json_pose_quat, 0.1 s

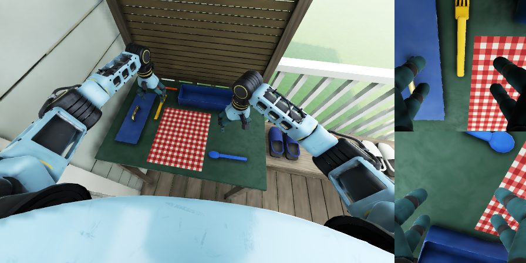R 464 -103 959, 0 0 -100, -29 96 0, 76, tips 19 -45 131, 19 47 131, -19 47 131, -19 -47 131. L 599 274 937, 0 0 -100, -7 -100 0, 76, tips 19 45 131, 19 -47 131, -19 -47 131, -19 46 131. Base. Head 6 61. Camera 120 8 1509, 47 5 -88, 11 -99 0
{"right": {"position": [0.464, -0.103, 0.959], "rotation": [0.000, -0.149, 0.989, -0.001], "gripper": 0.076, "thumb": [0.019, -0.045, 0.131], "index": [0.019, 0.047, 0.131], "middle": [-0.019, 0.047, 0.131], "ring": [-0.019, -0.047, 0.131]}, "left": {"position": [0.599, 0.274, 0.937], "rotation": [0.001, -0.999, 0.033, 0.002], "gripper": 0.076, "thumb": [0.019, 0.045, 0.131], "index": [0.019, -0.047, 0.131], "middle": [-0.019, -0.047, 0.131], "ring": [-0.019, 0.046, 0.131]}, "base": [0.000, 0.000, 0.000], "head": [0.108, 1.073]}

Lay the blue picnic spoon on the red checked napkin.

{"right": {"position": [0.441, -0.105, 0.940], "rotation": [0.000, -0.285, 0.958, -0.001], "gripper": 0.056, "thumb": [0.019, -0.033, 0.131], "index": [0.019, 0.036, 0.131], "middle": [-0.019, 0.036, 0.131], "ring": [-0.019, -0.036, 0.131]}, "left": {"gripper": 0.055, "thumb": [0.019, 0.033, 0.131], "index": [0.019, -0.036, 0.131], "middle": [-0.019, -0.036, 0.131], "ring": [-0.019, 0.034, 0.131]}}
